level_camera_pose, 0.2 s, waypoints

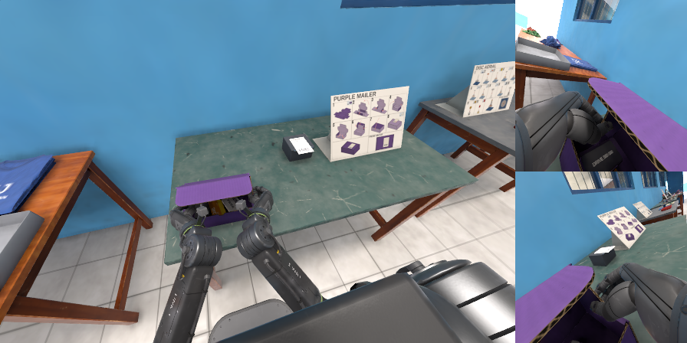R -16 477 345, -50 44 74, 83 0 56, 4, tips 13 30 104, 19 47 105, 3 45 104, -10 43 101, -23 45 91. L -218 479 299, 3 44 90, 100 1 -4, 0, tips 21 -39 102, 13 -48 107, 3 -44 105, -10 -35 101, -22 -38 91. Base. Camera 1374, 0 74 68, 100 0 0
R496619336450544574583500556004t500500500i500500500m500500500r500500500l500500500 L446620325503544590600501496000t500500500i500500500m500500500r500500500l500500500 B500500500

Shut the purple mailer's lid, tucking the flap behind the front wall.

R499618330450544574583500556018t500493500i500508500m500510500r500509500l500510500 L446620325504544590600500496000t500474484i503517494m501513492
